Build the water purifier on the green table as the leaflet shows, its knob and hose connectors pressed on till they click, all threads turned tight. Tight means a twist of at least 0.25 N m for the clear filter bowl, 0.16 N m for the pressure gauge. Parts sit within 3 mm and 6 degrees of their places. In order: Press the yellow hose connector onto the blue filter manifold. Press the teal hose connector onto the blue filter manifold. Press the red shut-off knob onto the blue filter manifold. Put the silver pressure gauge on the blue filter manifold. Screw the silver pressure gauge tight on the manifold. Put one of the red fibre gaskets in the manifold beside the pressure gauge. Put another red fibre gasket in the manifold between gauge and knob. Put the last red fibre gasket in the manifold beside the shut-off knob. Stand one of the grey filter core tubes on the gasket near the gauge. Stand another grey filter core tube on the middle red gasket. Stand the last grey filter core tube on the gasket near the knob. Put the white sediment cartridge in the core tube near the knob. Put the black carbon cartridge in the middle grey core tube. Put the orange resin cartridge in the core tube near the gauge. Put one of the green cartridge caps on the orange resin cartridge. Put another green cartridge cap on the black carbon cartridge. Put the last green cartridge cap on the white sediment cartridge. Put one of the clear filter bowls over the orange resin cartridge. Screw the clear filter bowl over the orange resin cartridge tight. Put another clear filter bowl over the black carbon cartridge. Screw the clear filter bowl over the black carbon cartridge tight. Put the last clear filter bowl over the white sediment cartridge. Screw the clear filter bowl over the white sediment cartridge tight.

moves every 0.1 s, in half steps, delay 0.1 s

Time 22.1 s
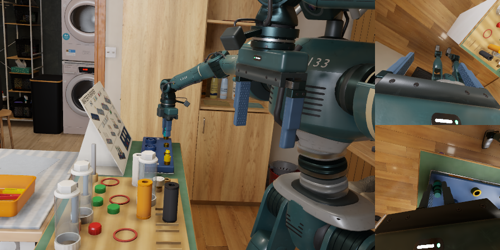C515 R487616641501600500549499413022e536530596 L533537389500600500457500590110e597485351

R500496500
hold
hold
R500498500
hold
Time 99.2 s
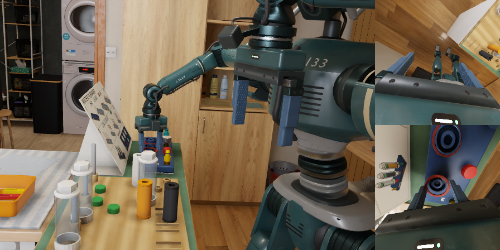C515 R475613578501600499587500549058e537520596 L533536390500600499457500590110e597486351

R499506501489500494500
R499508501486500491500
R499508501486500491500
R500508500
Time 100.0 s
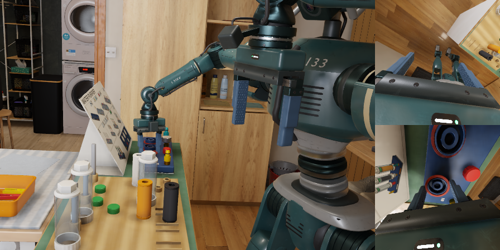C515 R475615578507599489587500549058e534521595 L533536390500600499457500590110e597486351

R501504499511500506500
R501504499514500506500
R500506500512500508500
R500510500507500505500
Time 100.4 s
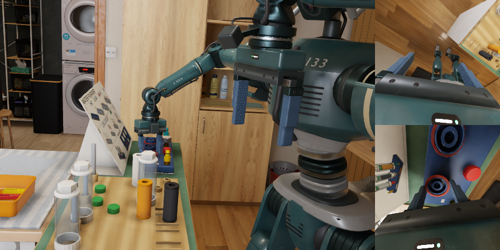C515 R475616578502600499587499549058e535520596 L533536390500600499457500590110e597486351

R500518500
R499526501
R500528503
R501526501
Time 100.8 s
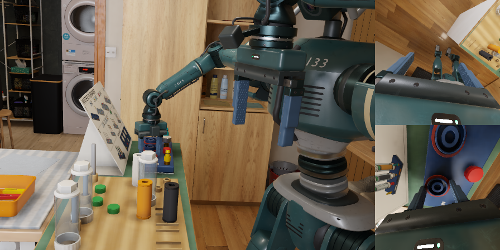C515 R475619578501600499587500549058e533521595 L533536390500600499457500590110e597486351

R501522501
hold
R501522501
hold
hold
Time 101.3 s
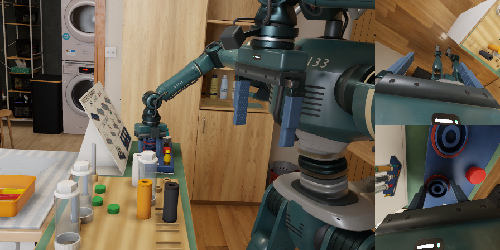C515 R475620578501600500587500549059e532521595 L534537389500600500457500590110e597486351

R501512501e501508501
R500502500500500500513
R500500500
hold
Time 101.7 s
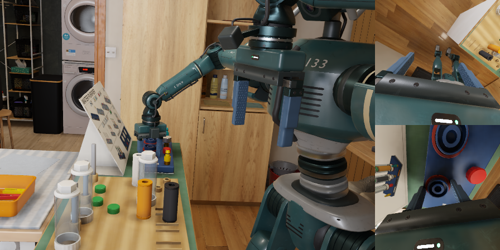C515 R475620578501600500587500549071e533522595 L533536390500600499457500590110e597486351

hold
R500498500
R499486499
R497472494
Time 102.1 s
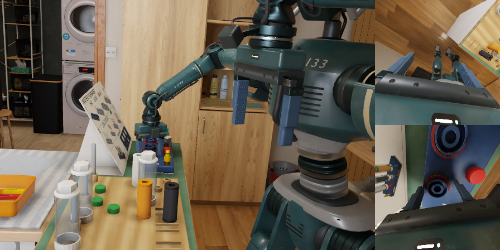C515 R475618578501600500587500549072e534521595 L533536390500600499457500590110e597486351

R491456478
R482446460
R472450436
R464458419500500500491
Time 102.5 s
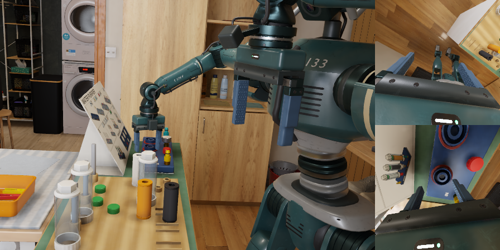C515 R470607568501600500587500549072e534521595 L533536390500600499457500590110e597486351

R460462409
R459464408500500500483
R460464409
R462462408500500500486
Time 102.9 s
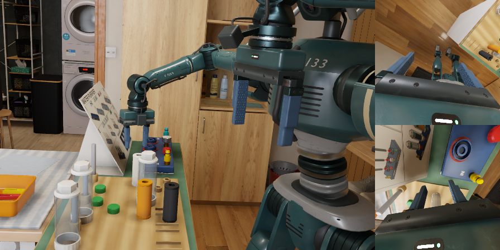C515 R463600551500600500587500549051e522524591 L533536390500600499457500590110e597486351

R462462408
R459464408500500500490
R459464408e428504452
R459466408e432502443
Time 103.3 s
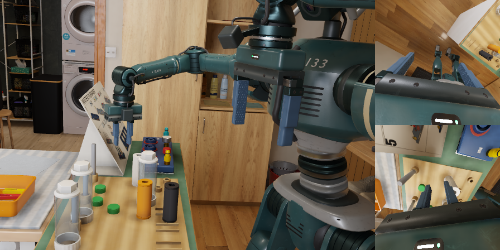C515 R453591529500600501587499549032e508527582 L533536390500600499457501590110e597486351

R459474408e433502439
R460486406
R457492403
R457498403
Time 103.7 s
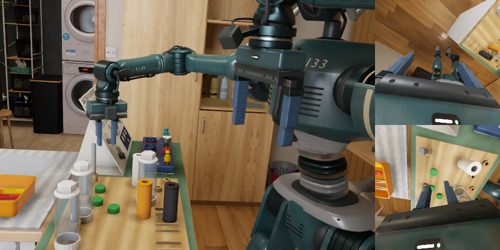C515 R445588511501600501587499549032e494528567 L533536390500600499457500590110e597486351

R463504415
R468508429
R478512450
R487514468
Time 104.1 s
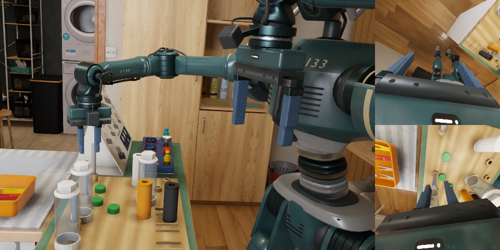C515 R438590496501600501587499549032e485529553 L533536390500600499457500590110e597486351

R493510487
hold
hold
hold
R501508501
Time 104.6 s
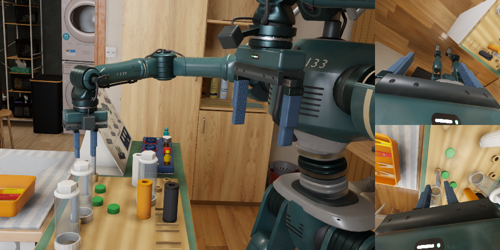C515 R437591494500600501587500549032e485530551 L533536390500600499457500590110e597486351

R501518501
R501532501
R500542500
R500546500
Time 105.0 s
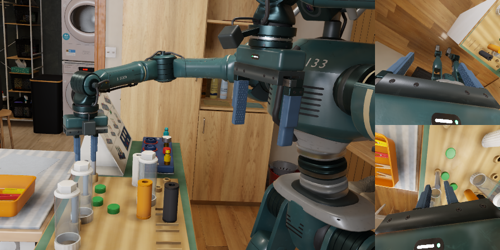C515 R438598494500600501587499549032e485532551 L533536390500600499457500590110e597486351

R500544500
R500532500
R500522500
R500510500
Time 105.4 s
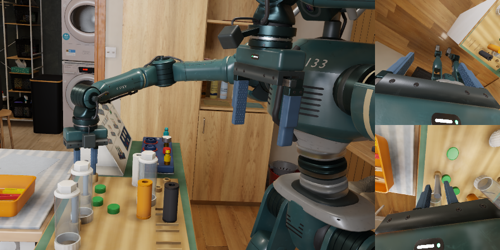C515 R438604494500600501587499549032e485535550 L533536390500600499457500590110e597486351

hold
hold
R500500500499500499477
hold
R500500500500500500500
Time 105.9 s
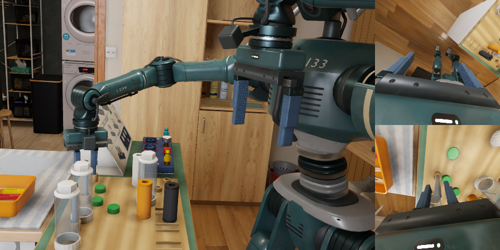C515 R438605494501600500587499549023e485535550 L533536390500600499457500590110e597486351

hold
hold
hold
R500500500500500500494
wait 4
R500488500
R500474500
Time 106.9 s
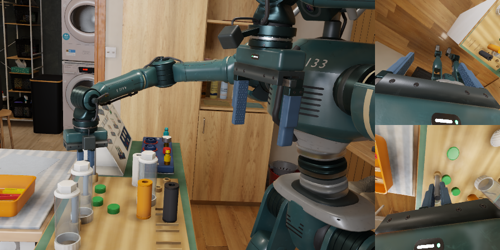C515 R438605494501600500587499550014e485535550 L533536390500600499457500590110e597486351

R500460500
R500450500
R500432500
R500414500
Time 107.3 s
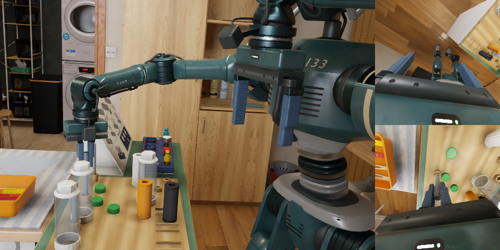C515 R438595494501600500587499550014e485531552 L533536390500600499457500590110e597486351

R500400503
R502398509
R510414537
R517436569
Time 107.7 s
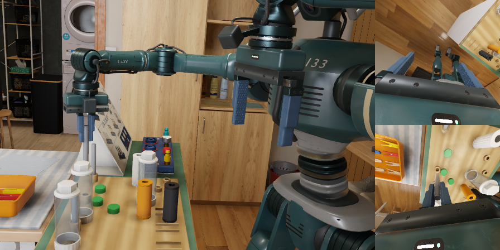C515 R438574496500600500587500550014e486524555 L533536390500600499457500590110e597486351

R521464592
R525488602
R528500605
R528502605
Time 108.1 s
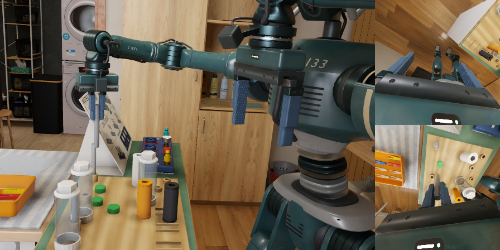C515 R443568516500600500587500549014e496523571 L533536390500600499457500590110e597486351

R525502604
R527502606
R527504606
R525506604
